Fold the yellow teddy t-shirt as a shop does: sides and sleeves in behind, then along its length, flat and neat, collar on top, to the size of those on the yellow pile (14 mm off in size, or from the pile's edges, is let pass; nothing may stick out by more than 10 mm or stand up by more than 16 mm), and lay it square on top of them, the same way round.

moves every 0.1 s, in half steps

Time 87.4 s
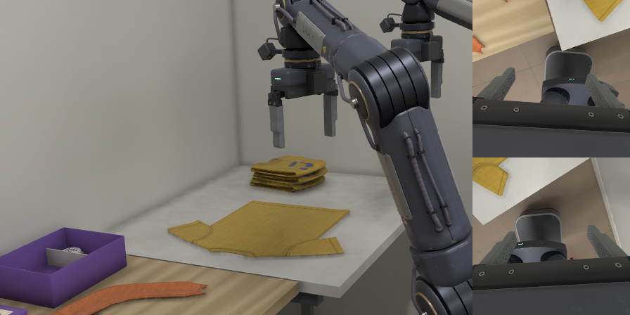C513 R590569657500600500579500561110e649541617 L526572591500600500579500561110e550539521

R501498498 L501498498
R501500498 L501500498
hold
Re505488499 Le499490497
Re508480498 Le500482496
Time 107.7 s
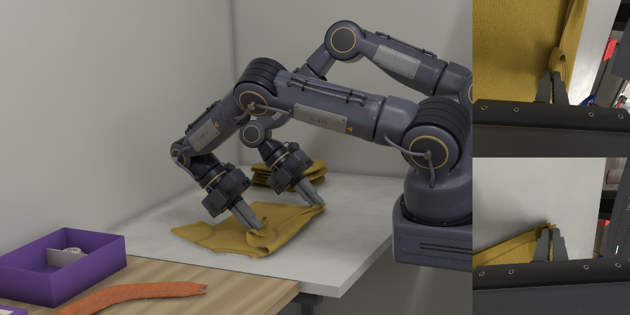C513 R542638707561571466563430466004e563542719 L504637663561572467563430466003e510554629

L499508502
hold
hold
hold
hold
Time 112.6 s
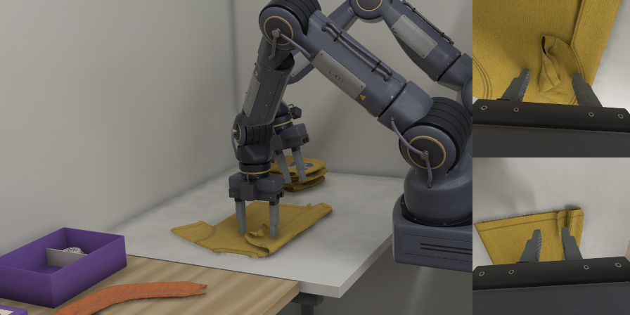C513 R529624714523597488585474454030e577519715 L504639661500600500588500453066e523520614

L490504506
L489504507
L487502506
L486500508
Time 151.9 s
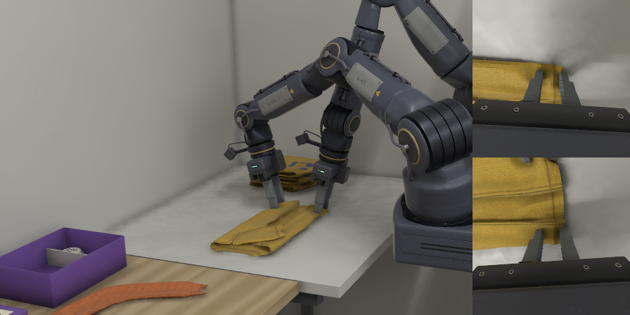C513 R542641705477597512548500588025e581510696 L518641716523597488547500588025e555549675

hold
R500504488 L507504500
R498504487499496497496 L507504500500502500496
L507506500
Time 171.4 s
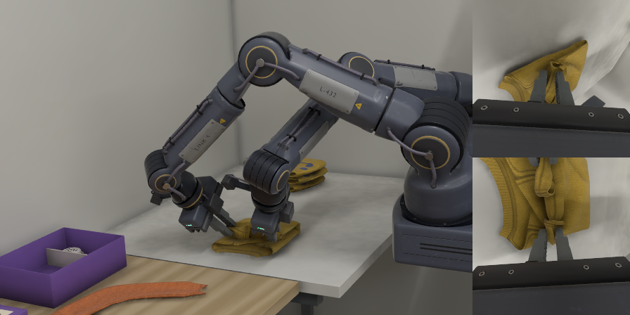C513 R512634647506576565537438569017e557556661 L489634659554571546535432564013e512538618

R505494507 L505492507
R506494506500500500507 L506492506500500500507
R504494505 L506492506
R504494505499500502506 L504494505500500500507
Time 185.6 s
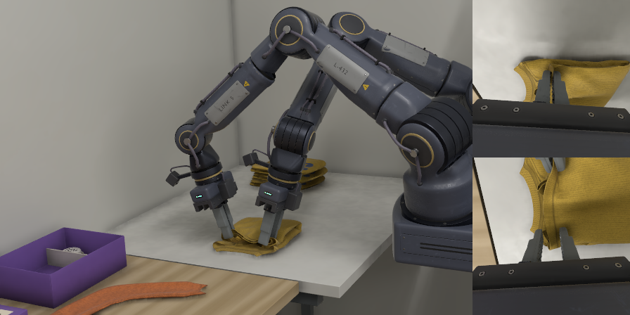C513 R508637643472596501547512587025e559537698 L489638658528596497547489588003e529529643

R506500506
R505500507500500500494
R505500507
R506500506500500500496
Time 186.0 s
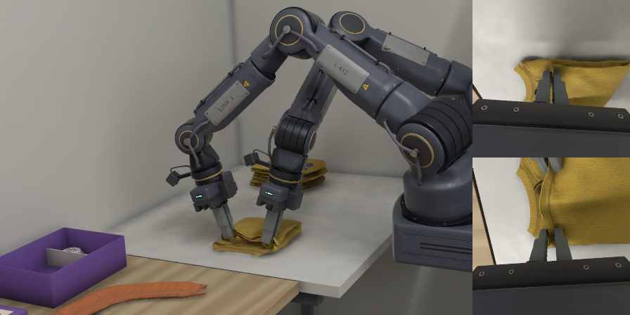C513 R508637645472596501547512587011e559537699 L489638658528596497547489588003e529529643

R506500506
R504498505
R503498506
R504500505
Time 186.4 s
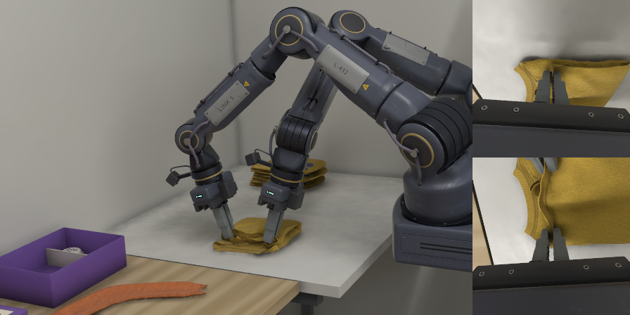C513 R509637646472596501547512587006e560537700 L489638658528596497547489588003e529529643

R504500505
hold
hold
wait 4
R504494505502500501500 L503494502503500499500
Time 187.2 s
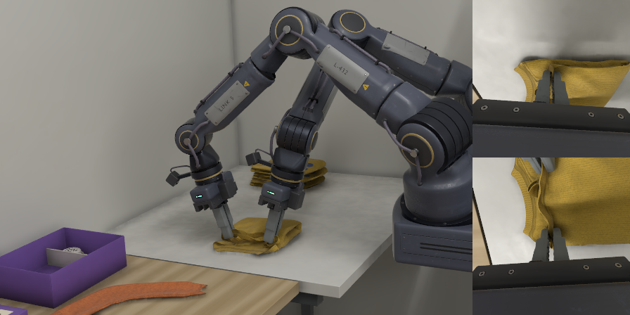C513 R509637646472596501547512587006e560536700 L489638658528596497547489588003e529529643

R505490507503500502500 L504490505505500499500
R505486507504500500500 L505486507506500497500
R508486507 L506484510506500497500
R507482508503500499500 L506482510509500496500
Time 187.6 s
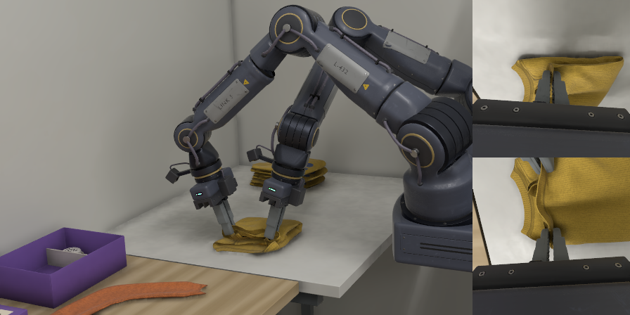C513 R510635648472596504547510588006e561534700 L489636659530596501547485587003e529528641

R507480511504500498495e505496512 L507480511510500494500
R507480511504500498500 L507478511510500494500
R508482514504500498500 L507478511510500494500
R507486508 L507484508
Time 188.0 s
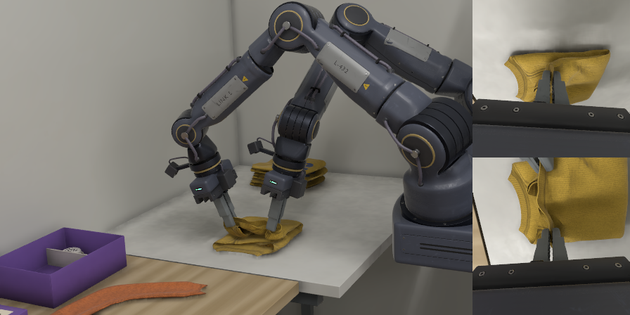C513 R511632650473596506547508588003e562533702 L490632661533594507546477586003e528526638

hold
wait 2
R503498499
hold
hold
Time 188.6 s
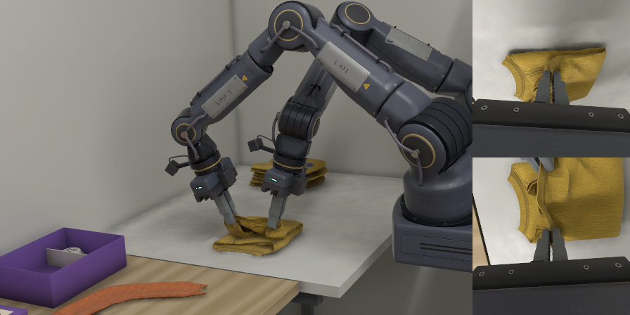C513 R512631650474596506547507588003e563532702 L491631662534594508546476586003e528526638

hold
R504490505503500499500 L504490505505500499500
R507482508 L507482508509500496500
R509476512504500498500 L507474511510500494500
R510474515504500498500 L506472513510500494500
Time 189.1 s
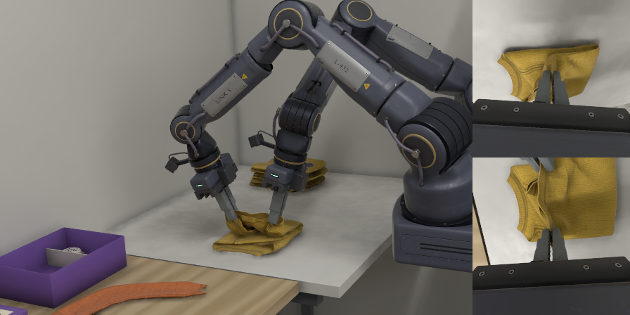C513 R512628652475596508547505588003e564530703 L491628663536592513545471584003e528524635

R509472517504500498500 L507472516513500494500
R510470515504500498500 L511470518513500494500
R511468518504500498500 L511468518513500494500
R511468518505500499500 L511466518513500494500
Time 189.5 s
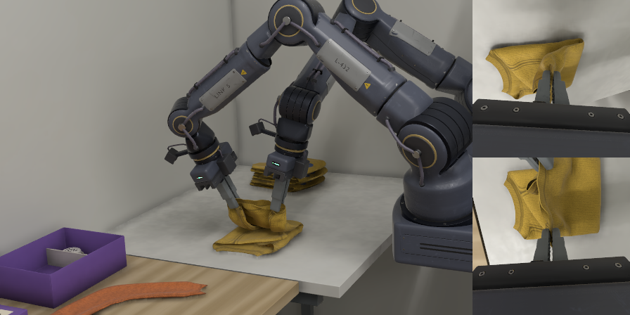C513 R514622655476597510547502588003e567527705 L493622667540589521544461581003e528522632

R511468520 L511466518513500494500
R512466519504500498500 L511466520510500494500
R512466519504500498500 L513466521510500494500
R511468520e513490517 L511466520510500494500
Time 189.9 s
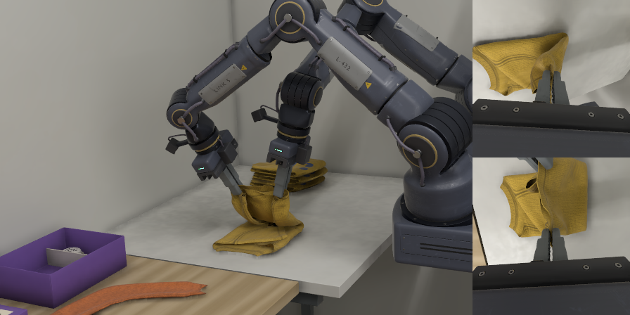C513 R516615659477597513547499588003e571522707 L495615671544585528542453578003e528520629

R511470520503500499500 L511470518509500496500
R512472519 L511472518506500497500
R512474516503500499500 L511472518506500497500
R512476516 L512474516506500497500
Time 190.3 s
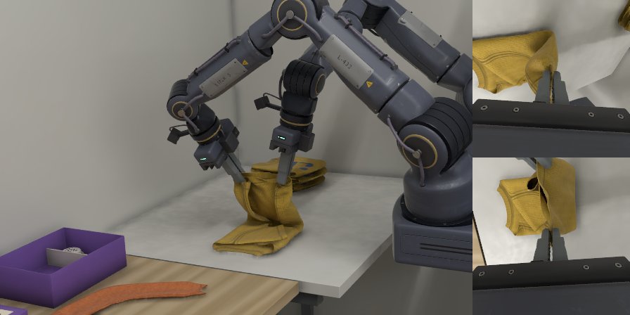C513 R518609663478596515547498588003e574519710 L497609674546583532541448575003e529518628

R508478514501500498500 L511478513
R509480512501500498500 L509482512504500498500
R505488507 L505488507
hold
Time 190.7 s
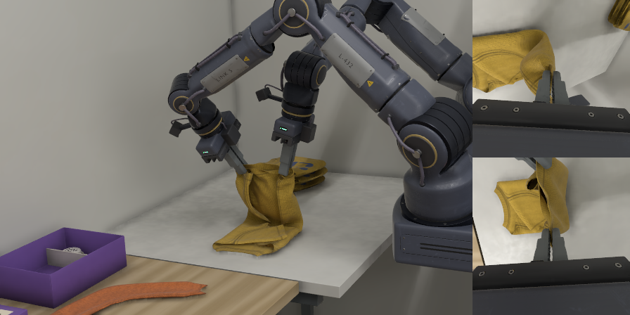C513 R520606665479597515547497588003e577517712 L498606677548581534540445574003e530517627

hold
R503498499
hold
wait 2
R500492496499502502500 L500492496503500499500
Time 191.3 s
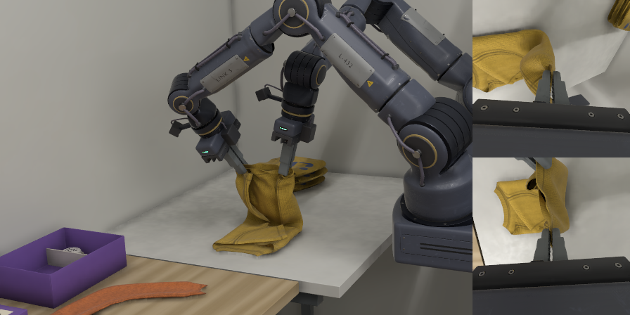C513 R519606665479597515547496588003e577517712 L498606677548581534540445574003e530517627

R498486492497502501500 L498486492505500499500e499500497
R495482488497500501500 L495482488506500497500
R495484485496500502500 L495482488506500497500
R495486485 L494486487506500497500
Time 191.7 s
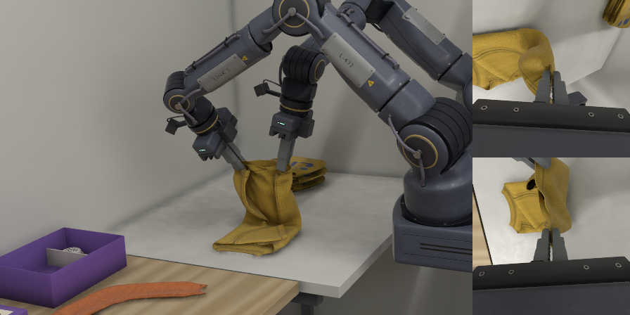C513 R518603662478597513548499588003e577517711 L497603674549578538538441571003e530517625

R495490485 L495490485506500497500
R495494485 L495494485506500497500
R494498483499500502500 L494498483506500497500
R492504482 L492502482506500497500
